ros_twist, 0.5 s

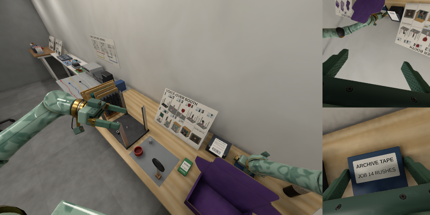R 495 -425 19, 40 -26 -88, -54 -84 0, 110. L 369 238 422, 20 -93 -32, 91 30 -30, 110. Base. Camera 109 18 734, 74 16 -66, 22 -98 0

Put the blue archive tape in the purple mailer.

right_twist: {linear: {x: 0.001, y: 0.000, z: 0.000}, angular: {x: 0.00, y: 0.00, z: 0.00}}
right_gripper: {position: 0.092}
left_twist: {linear: {x: 0.000, y: 0.000, z: 0.000}, angular: {x: 0.00, y: 0.00, z: 0.00}}
left_gripper: {position: 0.110}
cmd_vel: {linear: {x: 0.000, y: 0.000}, angular: {z: 0.000}}
